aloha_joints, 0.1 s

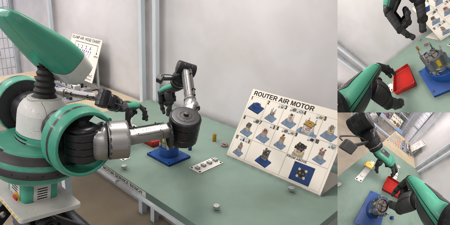R joints 96 25 -70 77 104 -76 -32, 545 9 202, 0 1 -100, 12 99 1, 4, tips 15 33 125, 15 60 125, 6 43 74, -10 40 66, -21 39 59. L joints 84 58 -81 133 26 -84 82, 508 146 121, 34 4 -94, -93 -9 -34, 68, tips 15 -5 125, 24 -88 126, 6 -88 126, -10 -40 66, -21 -39 59. Torso joints 229. Base. Camera -396 -1068 722, 62 70 -34, 75 -66 1
[1.463, 1.005, -1.411, 2.323, 0.450, -1.463, 1.424, 0.71, 0.015, -0.005, 0.125, 0.024, -0.088, 0.126, 0.006, -0.088, 0.126, -0.010, -0.040, 0.066, -0.021, -0.039, 0.059, 1.679, 0.442, -1.219, 1.348, 1.807, -1.333, -0.553, 0.04, 0.015, 0.033, 0.125, 0.015, 0.060, 0.125, 0.006, 0.043, 0.074, -0.010, 0.040, 0.066, -0.021, 0.039, 0.059, 0.229, 0.000, 0.000, 0.000]

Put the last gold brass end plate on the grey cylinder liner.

[1.462, 1.011, -1.411, 2.326, 0.451, -1.459, 1.424, 0.71, 0.015, -0.005, 0.125, 0.024, -0.088, 0.126, 0.006, -0.088, 0.126, -0.010, -0.040, 0.066, -0.021, -0.039, 0.059, 1.680, 0.439, -1.220, 1.350, 1.805, -1.333, -0.550, 0.04, 0.015, 0.033, 0.125, 0.015, 0.061, 0.125, 0.006, 0.043, 0.075, -0.010, 0.040, 0.066, -0.021, 0.039, 0.059, 0.229, -0.001, 0.000, 0.037]
